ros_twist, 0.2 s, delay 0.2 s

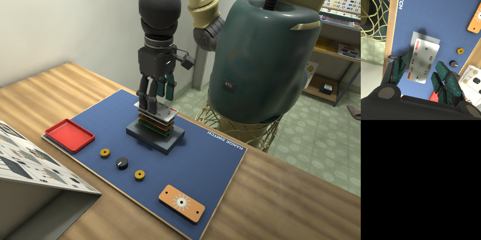R 600 -2 947, 0 0 -100, 98 20 0, 66. Camera 927 346 1291, -59 -47 -65, -68 73 10

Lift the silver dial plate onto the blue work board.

twist: {linear: {x: 0.001, y: -0.001, z: -0.014}, angular: {x: 0.00, y: 0.00, z: 0.00}}
gripper: {position: 0.066}
